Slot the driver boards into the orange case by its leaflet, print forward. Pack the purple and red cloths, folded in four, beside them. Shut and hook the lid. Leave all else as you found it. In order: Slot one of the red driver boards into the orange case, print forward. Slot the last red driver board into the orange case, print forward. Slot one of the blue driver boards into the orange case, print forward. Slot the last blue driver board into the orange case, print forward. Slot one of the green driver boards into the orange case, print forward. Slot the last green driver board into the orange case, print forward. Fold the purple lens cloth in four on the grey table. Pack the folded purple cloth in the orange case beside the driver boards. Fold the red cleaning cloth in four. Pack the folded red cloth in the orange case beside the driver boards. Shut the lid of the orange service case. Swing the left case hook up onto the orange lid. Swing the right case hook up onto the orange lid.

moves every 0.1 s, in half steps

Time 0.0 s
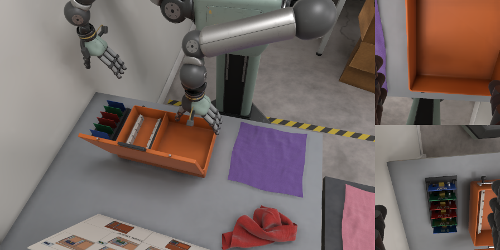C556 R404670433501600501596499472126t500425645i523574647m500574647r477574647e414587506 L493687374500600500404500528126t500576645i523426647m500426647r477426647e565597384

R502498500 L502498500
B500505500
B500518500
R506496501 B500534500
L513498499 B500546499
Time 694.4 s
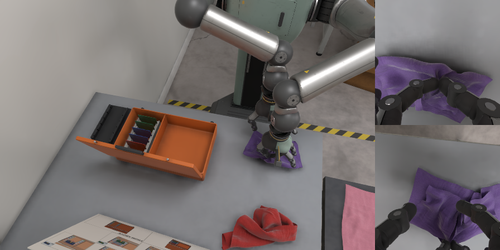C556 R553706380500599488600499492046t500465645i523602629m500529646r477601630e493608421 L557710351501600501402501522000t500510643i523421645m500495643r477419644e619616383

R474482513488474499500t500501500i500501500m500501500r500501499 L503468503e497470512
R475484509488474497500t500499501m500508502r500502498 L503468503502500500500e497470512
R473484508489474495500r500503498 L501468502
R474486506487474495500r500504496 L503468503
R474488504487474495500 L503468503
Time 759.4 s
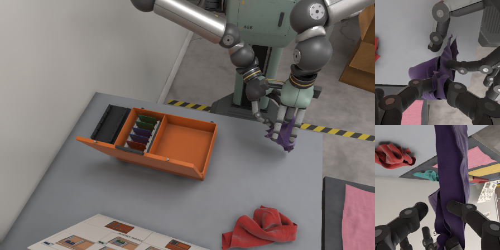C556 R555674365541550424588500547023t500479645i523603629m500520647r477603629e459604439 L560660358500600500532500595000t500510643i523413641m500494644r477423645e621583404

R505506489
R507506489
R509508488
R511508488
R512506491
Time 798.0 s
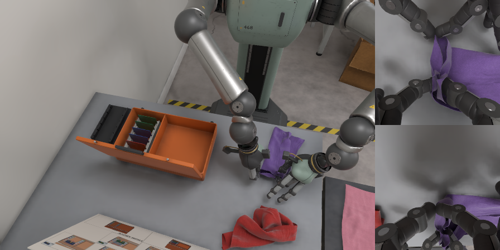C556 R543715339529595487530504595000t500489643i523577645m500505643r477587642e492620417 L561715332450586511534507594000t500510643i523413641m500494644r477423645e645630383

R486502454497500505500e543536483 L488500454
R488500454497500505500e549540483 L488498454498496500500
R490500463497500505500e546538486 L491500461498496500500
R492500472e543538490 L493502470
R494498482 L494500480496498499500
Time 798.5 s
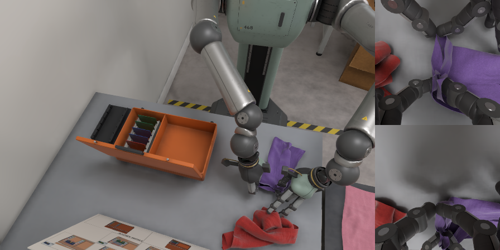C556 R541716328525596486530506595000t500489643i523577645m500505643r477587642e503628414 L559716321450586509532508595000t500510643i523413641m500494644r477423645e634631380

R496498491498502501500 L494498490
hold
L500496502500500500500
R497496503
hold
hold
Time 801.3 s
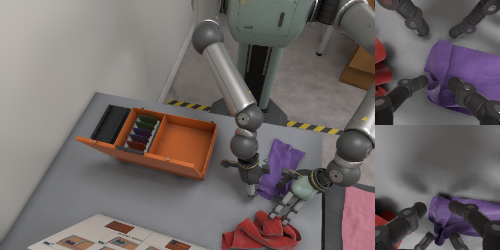C556 R540715327524596485530507595029t500476645i523602629m500523647r477599632e504629414 L559715319450586508531509595025t500522645i523401632m500480646r477399631e633631380

R492478506501498502500 L511468498497502495500i500497497
R492472506501498502500 L515462497495502495500
R492466506499496504500 L521460497495506497500
R492466506499492506500 L526460502491514496500
R492470508499488506500 L527460506487522495500
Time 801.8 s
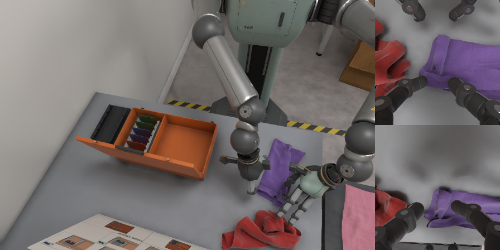C556 R538708327521597486526508596033t500474645i523602629m500525647r477599632e505624415 L564706318454588506537513592025t500522645i523398630m500480646r477399631e634624382

R493470513496486507500 L532460514482528496500
R494472519494482507500 L536462521482530496500
R498472526494480507500e484478509 L539466527481532495500
R499474531494480507500 L538472529481532495500e537478517
R501478533494482509500 L534480530481530495500
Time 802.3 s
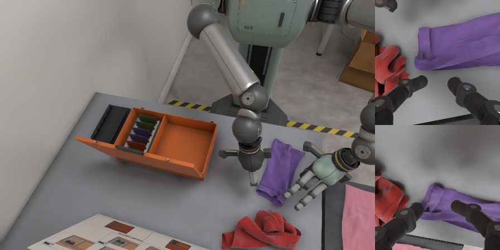C556 R537701332518597485509514599033t500474645i523602629m500525647r477599632e501616417 L574697323459591503561525575025t500522645i523398630m500480646r477399631e644615387

R502480533494480509500 L528484531481532495500e534490514
R506486536494480507500 L524492530483532494500e526500510
R506488534494480507500 L520496527485532494500e522496511
R506492534494480507500 L518498527485534494500e518496510
R509494533494480507500 L520498529485534494500e522502509
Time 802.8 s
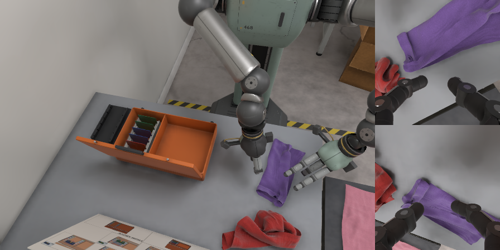C556 R539697340513597482489520597033t500474645i523602629m500525647r477599632e496607422 L581695331464593500582532548025t500522645i523398629m500480646r477399631e653613391

R509496533494482507500 L520496529484534496500e522502509
R511498531494482509500 L518498529484532496500
R513500534494480509500 L518498529485532494500
R514500536494480507500 L516498530485534494500e520500511
R512498536494480507500 L514498530485534494500e523510507
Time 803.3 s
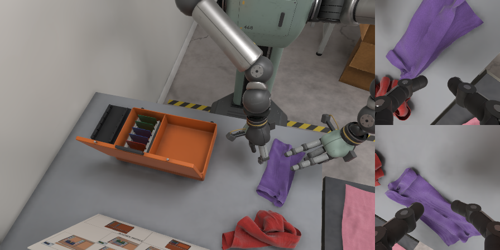C556 R542697349510597478469524592033t500474645i523602629m500525647r477599632e494601425 L586695338467594497593533515025t500522645i523398629m500480646r477399631e661613395

R514500536494480507500 L514498528484532496500
R517500535494480507500 L514498528484532496500
R516500537494482507500 L512498527485534494500
R516498537494482507500 L510496527485532494500
R516500537494480509500 L508498528483534494500
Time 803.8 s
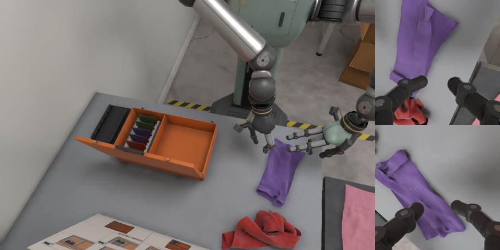C556 R546698358507596474452526584033t500474645i523602629m500525647r477599632e494596428 L590695345470595493594528481025t500522645i523398629m500480646r477399631e667613399

R519502535494480509500 L508498528484534496500
R519502535494480507500 L506500528486534497500e517512508
R517502533494480507500 L504502526487532495500e515512506
R517502533494482509500 L502504525487534495500
R519504533493482511500 L502504525485534494500
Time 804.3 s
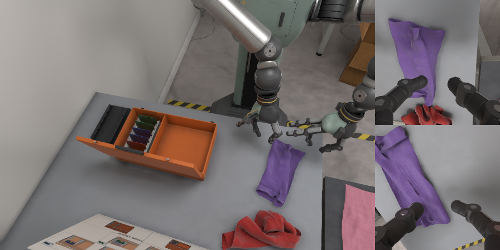C556 R551699366505595470435526571033t500474645i523602629m500525647r477599632e497592431 L591696352471595489584520449025t500522645i523398629m500480646r477399631e672615402

R521506532493482511500 L502506527484534496500
R522506530493482511500 L500506525486534497500
R522510530493482511500 L498508524487534495500
R520510527494484509500 L497508522489530495500
R517508524496486507500 L497506522488526497500
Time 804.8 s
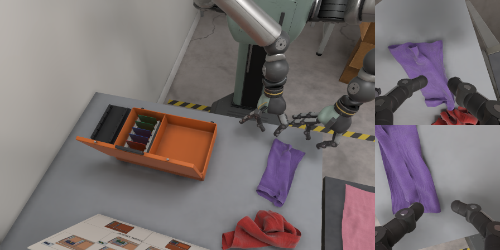C556 R557701374501593464422523558033t500474645i523602629m500525647r477599632e504589432 L591698358471595486564508424025t500522645i523398629m500480646r477399631e675616404

R515506522496488507500 L497506520490524498500
R514506520496488507500e528494504 L496504516493520496500
R510506517497490505500 L497504514495516497500
R507504512497494503500 L498502510494512499500
R506502510498496501500 L496502507496508499500
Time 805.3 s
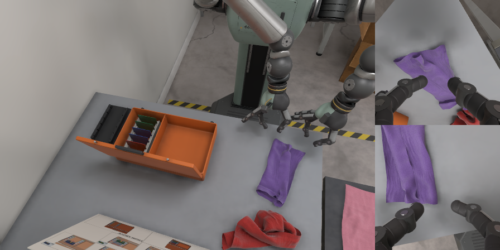C556 R560703378499592462415520549033t500474645i523602629m500525647r477599632e509588433 L591700361471594484550501413025t500522645i523398629m500480646r477399631e677617405

L497500505498506500500
Le498496500
R500498502
hold
hold
hold
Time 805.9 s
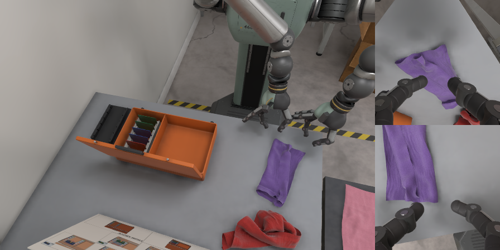C556 R561703378499592461415520549033t500474645i523602629m500525647r477599632e510588433 L591700361470594484548500412025t500522645i523398629m500480646r477399631e677617405

hold
R500498502
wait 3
R500498502500500502500t500503500m500496500r500504497 L498498500500498500500t500496500m500503500r500498498
Rt500505500m500495500 L495498497500496500500t500497499m500503499
R500498502501500502500m500495500 L488498491500492500500t500491497i500503503m500513496r500501500
R498500501503500505500t500505500m500495500 L483498484502488500500t500498500i500499500m500502500r500498498
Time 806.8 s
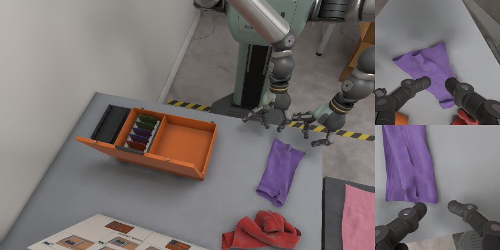C556 R560703378497592462415518549024t500478645i523602629m500520647r477602630e511588433 L589700360471594484551501414013t500517644i523399630m500487645r477400631e675616404

R500500502503498505500t500505500m500495500 L477498476502484499500t500496499i500500501m500505499
R506502508503496507500t500502500m500495499 L469496466504480499500t500490497i500503502m500513495r500501501
R511504513504496509500t500508497i500496503m500486495r500497503 L460492462504474501500t500500501i500499499m500500501r500500499
R521508517504492509500t500499501i500500499m500499500r500500499e529514490 L451488456503468503500t500503502m500494503r500499499e440480468
R531510524504488511500t500495501i500501499e530518486 L444484450504462501500m500490504
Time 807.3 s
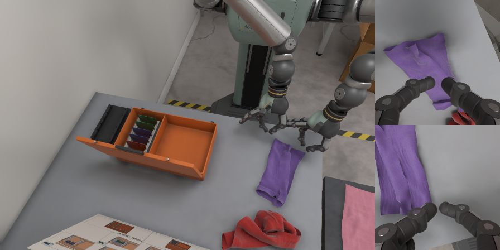C556 R555703374491593465417513555003t500490643i523600631m500511645r477601631e511589432 L585703355473595484557502418010t500515644i523398629m500488646r477393625e669615399

R538514529503484513500t500490503r500501499e542518489 L435480446506456501500
R500498502500500500500t500491503m500501501r500504496e502502499 L499498504500500500500r500504504
R508498508t500489503r500504496e508496502 L508494510t500501500r500505505
Re530494505 Lr500504504
Rt500499500r500502498 Lr500501500
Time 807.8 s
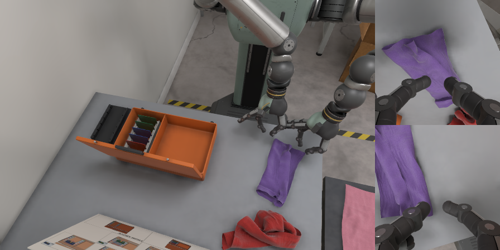C556 R555703374492594467419513557015t500481646i523603629m500514647r477600632e508591430 L584703354472595484554502416016t500517645i523397629m500484647r477399630e668614399

Rt500502499 Lr500499499
R498498501t500501499m500502500
L504496499r500498498
R501498504500500502500 L509492496500494500500
R499498504501500504500 L515490489502492500500r500497497
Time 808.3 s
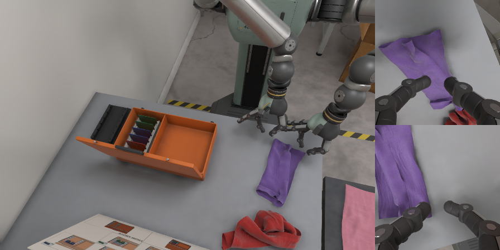C556 R554703374490594466418512556015t500483645i523603629m500516647r477599632e510591431 L586702353474595484558502419016t500518645i523397629m500484647r477401632e667614398

R498498501501500504500 L521486482503492503500
R498500501501500506500 L524484475503488505500
R498500501500500508500e512512491 L526482467503486505500r500495495
R500498502502500509500e509516488 L517486463503484503500r500496496
R499500504502500509500 L503492460504482501500
